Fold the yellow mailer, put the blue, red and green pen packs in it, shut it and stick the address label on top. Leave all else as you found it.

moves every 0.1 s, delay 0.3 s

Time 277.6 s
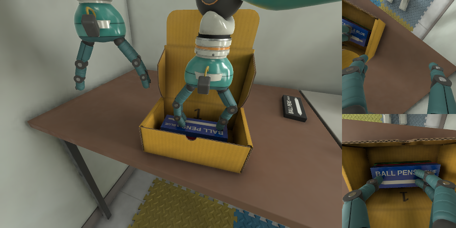C534 R518551319498600499404499527070t500456646i512542647m488543647e573481271 L465532333500600500401500487126t500576646i512426647m488424645e401484296 E516534

hold
hold
Rt500501500m500511501 L500501502
hold
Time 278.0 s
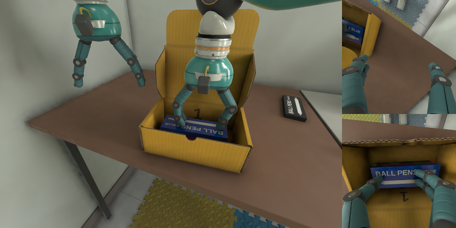C534 R518551319498600498404499527070t500456646i512542647m488544647e573481271 L464532335500600500400500490126t500575646i512426647m488426647e401483296 E516534

L500501502
hold
Rm500510501
L500501501
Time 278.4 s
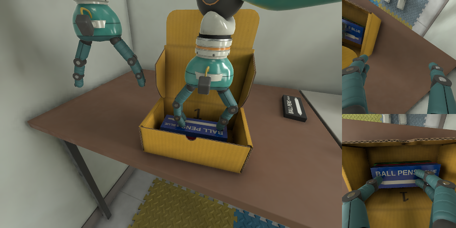C534 R518551319498600499404498527071t500456645i512543647m488544647e574481271 L464532335500600500400500490126t500575646i512426647m488426647e401483296 E516534

R498503496t500491501i500509500m500519500 L501497509500491500500t500491500i500508500m500509500
R496491491t500482500i500515500m500528498 L502490523500474500500t500494501i500502501m500502501
R494480487t500485500i500514500m500528497e501485502 L502484533500462500500t500495501i500503501m500503501
R494472487t500492500m500506499 L502481535500459500500t500498499i500503499m500503499
R497475478498506503500t500499500m500492501 L504483534500459501500i500503499m500503499
R503483463494516511500m500488502 L508485533500458501500i500502499m500502499
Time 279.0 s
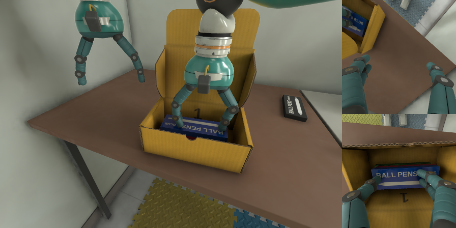C534 R518549317498600497404499527089t500448646i512549647m488559647e574480271 L464530340500600500404500473121t500569647i512431647m488431647e404483297 E516534

R509489459492523517500m500491501 L514487532501458500500t500498499i500503499m500503499
R511494464492526519500 L521488529501459500500t500497500i500504500m500504500
R511498471492527519500 L524490528500459501500t500498501i500502501m500503501
R511502476491527519500e543518464 L525490528500458501500t500499500i500501500m500501500
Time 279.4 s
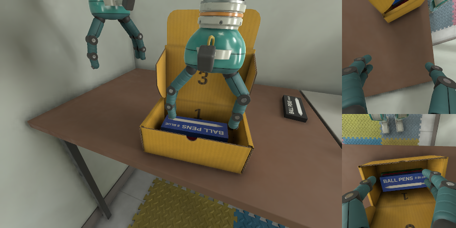C534 R516539307492600495407494537102t500441646i512558647m488562647e583476268 L466522355500600499438500421117t500567646i512433647m488433647e415479303 E516534

R511504479491527520500e540518461 L527493521501458500500t500499500i500502500m500503500
R511504480492527520500 L531496508501459500500t500496501i500505501m500504501
R511504480492527519500 L534499496500459501500t500500499i500500499m500499500
R511503480492527519500 L536499488500458501500i500499500e521499498
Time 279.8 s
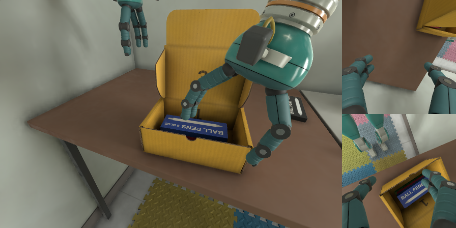C534 R520537294462592493433477571100t500441646i512558647m488558647e603483255 L476517367500600499496499400111t500565646i512436647m488437647e435473307 E516534

R509506480492527520500 L536502484501458500500i500498499e515502498
R506510482492527520500 L537503483501458500500t500501500e518504497
R504513484492527519500 L538501482500463500500e522504495
R502518485492527519500 L539503479499471500500
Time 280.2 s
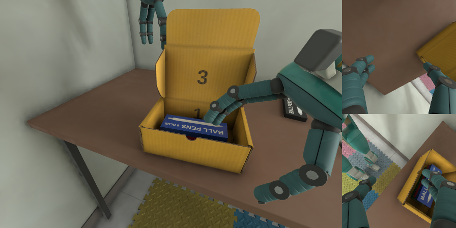C534 R525538286436577505475473593100t500441646i512558647m488558647e618491234 L490515367500600500555500417108t500563646i512438647m488438647e449470306 E516534

R501519486492527520500 L541503476500481500500
R500518486492527520500 L542502472500491500500
R494516493494521515500 L533502477
R482513505 L516502488
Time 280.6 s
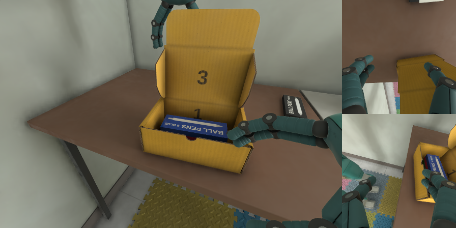C534 R527543279423558526521484597100t500441646i512558647m488558647e625498213 L507516359500600500590500457110t500564645i512437646m488437647e457472305 E516534

R474510516
R473507521
R481504517
R492501507 L500500500
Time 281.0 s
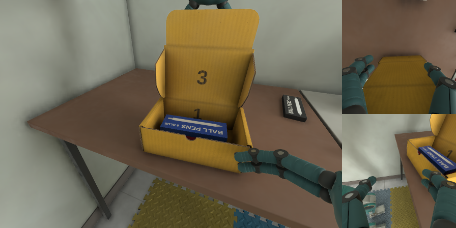C534 R523550277422544545549500587100t500441646i512558647m488558647e622510201 L520516350500600500593500464110t500564646i512437646m488437647e464473303 E516534

R499500501
hold
hold
hold
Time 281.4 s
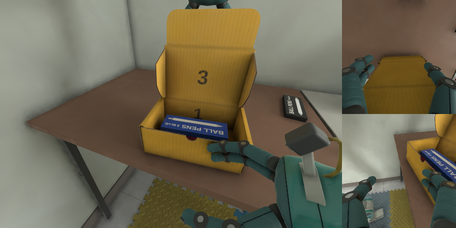C534 R515552283422544544549500587100t500441646i512558647m488558647e615518207 L520516350500600500593500464110t500564646i512437646m488437647e464473302 E516534

hold
R500501499 L500500499
R500502499
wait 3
L497498488
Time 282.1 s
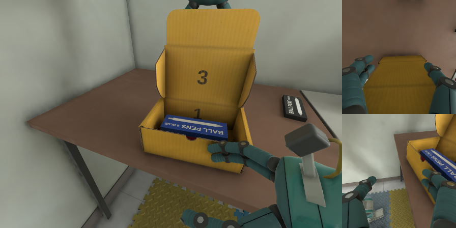C534 R516552283422544544549499587100t500441646i512558647m488558647e615518207 L520516350500600500593500464110t500564646i512437646m488437647e464473303 E516534

L493497476e474510506
L491498471e470505507
L491500472e472500506
L492505472e474498505
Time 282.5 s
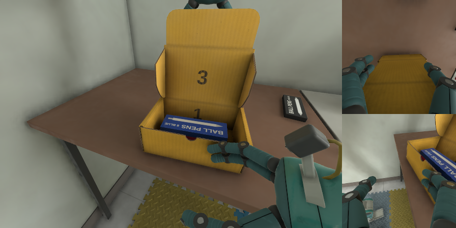C534 R516552283422544544549500587100t500441646i512558647m488558647e615518207 L519516346500600500593500464110t500564646i512437646m488437647e462475303 E516534

L492510473e476497504
L493516475e480500502
L494521479e485508500
L495525482e489514499
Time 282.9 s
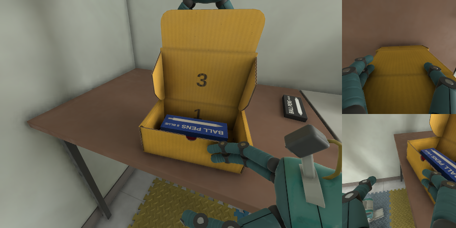C534 R516552283422544544549500587100t500441646i512558647m488558647e615518207 L516517334500600501593500464110t500564646i512437646m488437647e450476306 E516534

L495527485t500499500
L496528488
R503499499t500502500i500498500m500497500 L497528491
R520498492t500501500m500498500 L499526495
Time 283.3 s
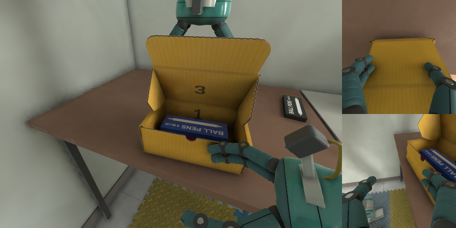C534 R516552283422544544549500587100t500441646i512558647m488558647e615518207 L513526326501600500593500464111t500565645i512437646m488437647e442478306 E516534

R538496484t500505501i500495501m500496501 L501523499m500501500
R548495481t500509501i500492501m500492501 L502521502
R547496482t500500499i500499500m500499500e519470466 L501520503m500502500
R535495487503495497500t500502500i500498500m500498500e508488469 L500514503
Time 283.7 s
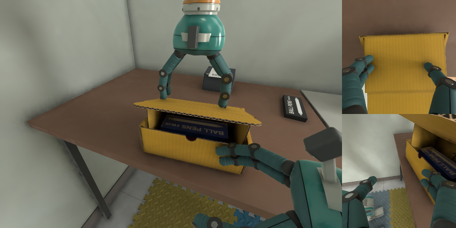C534 R521551281422544544549499587097t500442646i512556647m488556647e618515205 L512537322500600500593500464110t500564645i512437646m488436647e440485305 E516534

R521493491506487493500t500496499i500504499m500504499 L501507502
R509491498509480489500
R500492502511476487500 L500503502
R496492504512475486500
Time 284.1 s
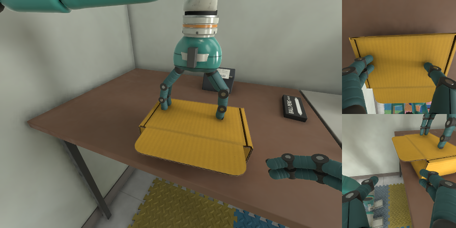C534 R539549274422546542545495589090t500446646i512552647m488553647e627501193 L512543323500600500593500464110t500564645i512437646m488436646e440489304 E516534

R496491504512475485500 Lm500503501
R496492503512475485500 Li500501501
R496492503512474485500
R495491503512474485500
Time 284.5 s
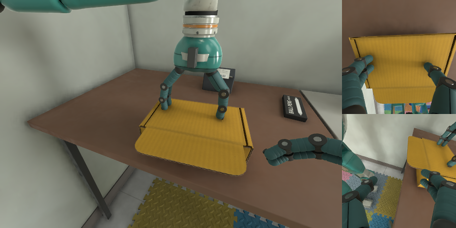C534 R539545274421557522508474596095t500444645i512555647m488555647e628499200 L512543323500600500593500464110t500564645i512437646m488436646e440489304 E516534

R495491503512475485500
R495491503512475485500
R495491503512475485500 Lm500503501
R495491502512475485500e490485533
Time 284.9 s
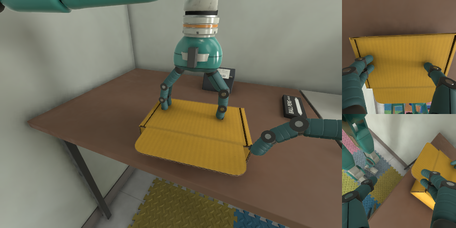C534 R537542274430572505465460585095t500443645i512555647m488556647e626496213 L512543323500600500593500464110t500564645i512437647m488437646e440489304 E516534

R495491502512475485500
R495491502512475485500
R494492502512475485500 L501504502
R494492502512475485500
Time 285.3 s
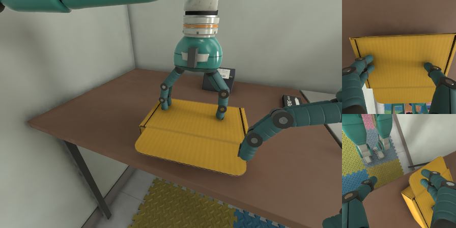C534 R535539275448586496428460557095t500443645i512555647m488556647e622491227 L512543323499600500593501464110t500564645i512437647m488437647e441489304 E516534

R495492502512475485500 Lt500500501
R495492501512475485500
R495492501511476486500
R497495501506485491500
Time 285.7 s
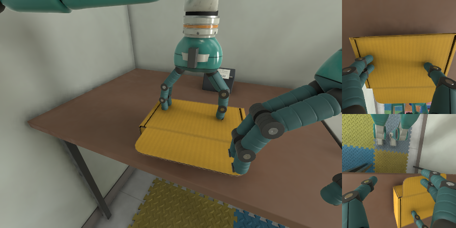C534 R533535275471596497406472518095t500443645i512555647m488556647e616486240 L513544323500600500593501464110t500564645i512437647m488437647e441489304 E516534

hold
R501500501500500500500 Li500501500
Lm500504501
hold
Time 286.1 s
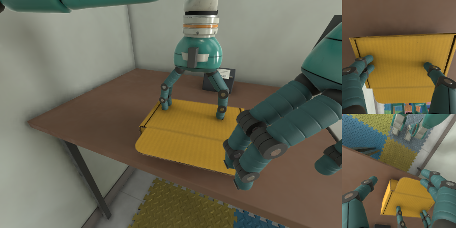C534 R532533276487599504401488488095t500443645i512555647m488556647e610480250 L513543323500600500593500464110t500564646i512437647m488437647e441489304 E516534

Lt500500499
R492501503 L502502504501505503500
R477502508500500498500 L506498508504513510500
R466502512500500497500 L509497510505521512500m500500499
R462503514499500497500 L510500511504526507500m500498499
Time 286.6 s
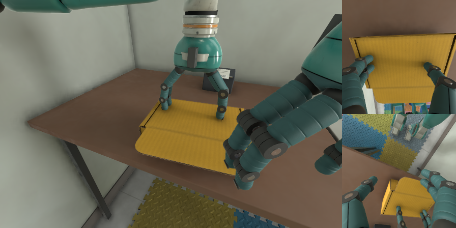C534 R532533276487599504401488489095t500443645i512555647m488556647e610480250 L513543323500600500593500464110t500564646i512437647m488437647e441489304 E516534

R462503514499500498500 L510502511502528503500i500499500m500497499
R462503513500500498500 L510503511502528502500
R464504512500501497500 L509505510499527499500e506495500
R465506512499500497500 L508508509494524496500t500500501e501499500
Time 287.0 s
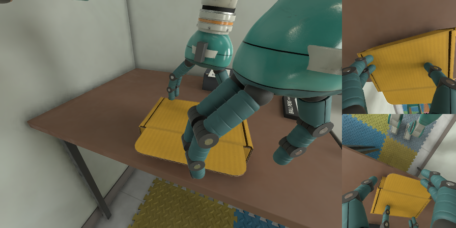C534 R519534280490599503401491489095t500443645i512555647m488556647e597482260 L515542327490599506579512440108t500564645i512437647m488439647e449485304 E516534

R465510513499500496500 L505512508489518492500
R466516512499500495500 L501515505483509488500
R475518509500500495500 L498514502484501489500
R489519505500500498500 L497509500492496494500
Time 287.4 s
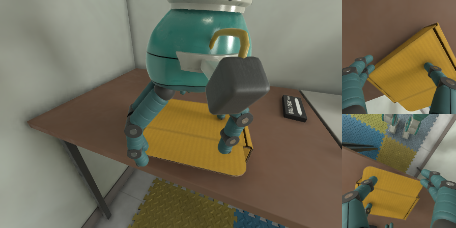C534 R503535285495600501401495489095t500443645i512555647m488556647e579482269 L520543331496600505551507414110t500564645i512437647m488438646e451483304 E516534

R498518501 L496504498498493499500t500499501
R500518499 L496502497499492500500
R500519498 L497502498499494500500
R500520498 L498503500500497500500t500499500
